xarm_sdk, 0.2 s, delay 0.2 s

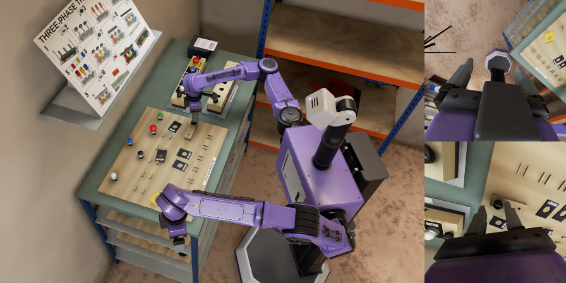R 416 -486 87, -1 0 -100, 2 100 0, 40. L 565 160 320, 0 0 -100, 0 -100 0, 94. Base. Camera 568 611 1397, -13 -58 -81, -98 18 3
right.set_servo_cartesian([416.1, -485.7, 86.8, -179.9, -0.4, 178.8])
right.set_gripper_position(365)
left.set_servo_cartesian([564.7, 160.4, 319.7, -180.0, 0.0, 0.0])
left.set_gripper_position(850)
base.move(0.0, 0.0, 0.0)

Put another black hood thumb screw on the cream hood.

right.set_servo_cartesian([423.1, -479.5, 70.6, -180.1, 0.3, 182.3])
left.set_servo_cartesian([564.2, 160.2, 319.9, -180.0, 0.0, 0.0])
